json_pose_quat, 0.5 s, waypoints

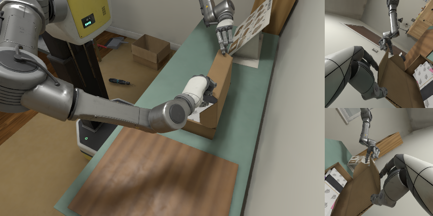R 700 -140 1041, 39 60 -70, -12 79 60, 30, tips 14 20 134, 16 86 135, 7 47 80, -11 44 71. L 688 129 1043, 44 -55 -71, 3 80 -60, 32, tips 13 -17 134, 16 -84 135, 7 -47 80, -11 -44 72. Base. Camera 771 -633 1525, -29 58 -76, 90 44 0
{"right": {"position": [0.700, -0.140, 1.041], "rotation": [0.208, 0.008, 0.923, 0.325], "gripper": 0.030, "thumb": [0.014, 0.020, 0.134], "index": [0.016, 0.086, 0.135], "middle": [0.007, 0.047, 0.080], "ring": [-0.011, 0.044, 0.071]}, "left": {"position": [0.688, 0.129, 1.043], "rotation": [0.220, -0.057, 0.922, -0.314], "gripper": 0.032, "thumb": [0.013, -0.017, 0.134], "index": [0.016, -0.084, 0.135], "middle": [0.007, -0.047, 0.080], "ring": [-0.011, -0.044, 0.072]}, "base": [0.000, 0.000, 0.000]}

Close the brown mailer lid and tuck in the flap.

{"right": {"position": [0.705, -0.154, 1.037], "rotation": [0.183, -0.013, 0.941, 0.285], "gripper": 0.038, "thumb": [0.012, 0.012, 0.134], "index": [0.017, 0.090, 0.135]}, "left": {"position": [0.690, 0.143, 1.039], "rotation": [0.188, -0.043, 0.941, -0.279], "gripper": 0.037, "thumb": [0.012, -0.014, 0.134], "index": [0.016, -0.088, 0.135], "ring": [-0.011, -0.043, 0.072]}}
